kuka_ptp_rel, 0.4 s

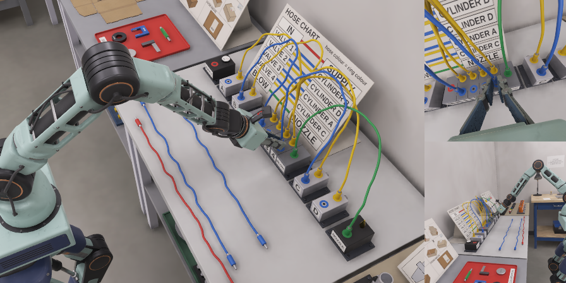R joints 22 41 21 106 25 -11 -39, 709 -51 88, 71 1 -70, 1 -100 0, 12. Torso joints 376. Base. Camera 149 -757 1121, 29 58 -76, 90 -44 0

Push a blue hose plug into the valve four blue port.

PTP_REL {A1 2.08, A2 1.17, A3 2.73, A4 0.06, A5 3.58, A6 -1.40, A7 -5.10}
GRIP(0.3)
